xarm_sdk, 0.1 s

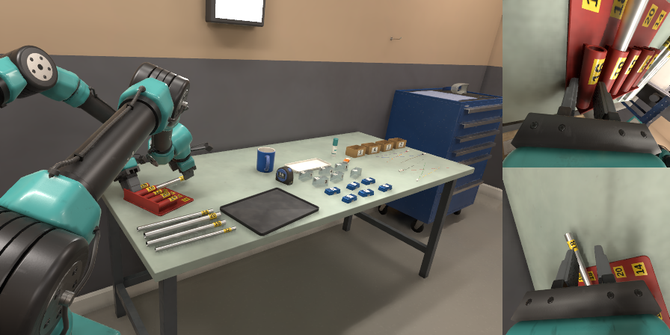R 862 70 78, 54 13 -83, -43 -81 -40, 28. L 726 200 32, -13 -52 -85, -20 -82 53, 27. Camera -176 -544 562, 88 31 -35, 35 -93 7
right.set_servo_cartesian([862.3, 70.2, 78.5, -154.0, -22.6, -38.9])
right.set_gripper_position(257)
left.set_servo_cartesian([725.6, 200.4, 31.6, 147.8, 0.4, -13.9])
left.set_gripper_position(249)

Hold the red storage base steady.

left.set_servo_cartesian([725.6, 200.4, 31.4, 147.8, 0.3, -13.9])
left.set_gripper_position(5)
